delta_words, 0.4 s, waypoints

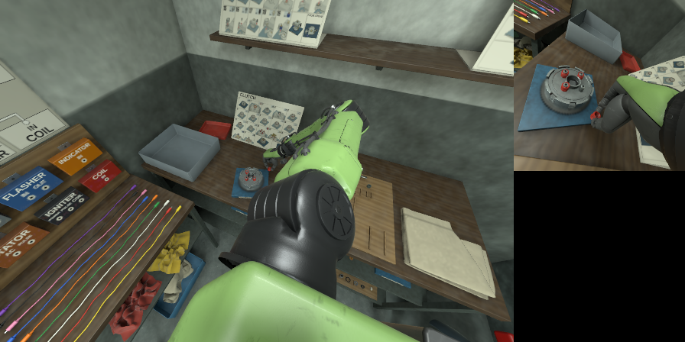R 66 699 568, 1 100 -6, -81 4 59, 4, tips 15 32 124, 16 59 125, 7 44 66, -10 41 59. Base. Head -66 52. Camera 801, 0 79 61, 100 0 0

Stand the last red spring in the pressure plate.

R left 72 up 17 near 6 tipaway 3 cw 8 close 4t501505499i501495498m500500500r500500500 B500500500
